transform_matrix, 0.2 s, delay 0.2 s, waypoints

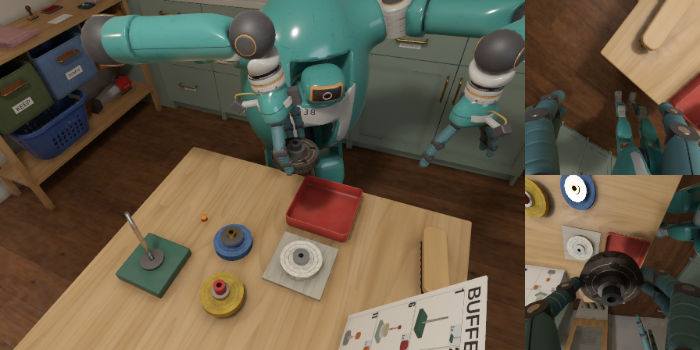R 413 -161 234, 10 22 -97, -92 40 0, 81, tips 0 -52 145, 12 45 147, -12 48 146. L 445 198 151, 0 0 -100, 0 -100 0, 126, tips 0 75 145, 12 -74 147, -12 -74 147. Base. Camera 919 -295 690, -70 10 -71, 21 97 -8
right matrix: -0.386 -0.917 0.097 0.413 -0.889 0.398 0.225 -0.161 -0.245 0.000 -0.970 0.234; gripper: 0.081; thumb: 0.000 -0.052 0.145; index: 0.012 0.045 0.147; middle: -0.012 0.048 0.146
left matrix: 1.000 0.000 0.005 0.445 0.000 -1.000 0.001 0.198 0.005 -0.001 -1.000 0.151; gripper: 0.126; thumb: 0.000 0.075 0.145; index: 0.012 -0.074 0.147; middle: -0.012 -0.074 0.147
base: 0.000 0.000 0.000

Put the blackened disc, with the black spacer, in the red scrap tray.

right matrix: -0.138 -0.990 0.036 0.409 -0.958 0.143 0.248 -0.094 -0.251 -0.001 -0.968 0.170; gripper: 0.067; thumb: 0.000 -0.047 0.145; index: 0.012 0.041 0.146; middle: -0.012 0.042 0.146
left matrix: 1.000 0.000 0.006 0.445 0.000 -1.000 -0.004 0.198 0.006 0.004 -1.000 0.150
